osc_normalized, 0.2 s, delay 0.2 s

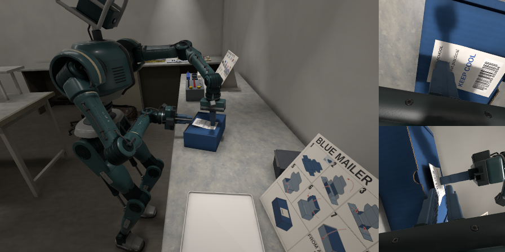R 415 7 108, 97 18 -13, 14 -3 99, 14. L 529 7 95, 2 0 -100, -99 16 -2, 0. Base. Camera 586 -865 551, -17 86 -47, 98 18 -4

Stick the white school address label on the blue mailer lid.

[-0.012, -0.029, 0.089, 0.016, 0.081, -0.001, 0.74, -0.115, 0.018, 0.063, 0.000, 0.000, 0.000, 1.00, 0.000, 0.000, 0.000]
